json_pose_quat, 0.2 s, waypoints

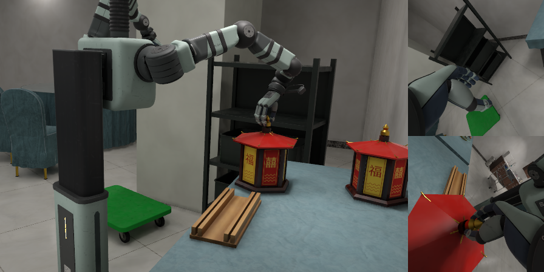R 457 -347 243, 0 -1 -100, -99 12 0, 22, tips 13 22 104, 18 57 105, 3 57 105, -10 53 103. L 452 267 429, 0 -1 -100, -100 0 0, 51, tips 13 -7 104, 18 -71 105, 3 -71 105, -11 -71 102. Base. Camera -672 -1080 487, 71 66 -22, 69 -73 4
{"right": {"position": [0.457, -0.347, 0.243], "rotation": [0.001, 0.665, -0.747, 0.003], "gripper": 0.022, "thumb": [0.013, 0.022, 0.104], "index": [0.018, 0.057, 0.105], "middle": [0.003, 0.057, 0.105], "ring": [-0.010, 0.053, 0.103]}, "left": {"position": [0.452, 0.267, 0.429], "rotation": [0.003, 0.709, -0.705, 0.001], "gripper": 0.051, "thumb": [0.013, -0.007, 0.104], "index": [0.018, -0.071, 0.105], "middle": [0.003, -0.071, 0.105], "ring": [-0.011, -0.071, 0.102]}, "base": [0.000, 0.000, 0.000]}

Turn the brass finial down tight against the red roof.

{"right": {"position": [0.456, -0.347, 0.243], "rotation": [0.002, 0.614, -0.789, 0.002], "gripper": 0.007, "thumb": [0.014, 0.034, 0.101], "index": [0.018, 0.050, 0.104], "middle": [0.004, 0.051, 0.104], "ring": [-0.010, 0.052, 0.103]}, "left": {"gripper": 0.052, "ring": [-0.010, -0.071, 0.102]}}
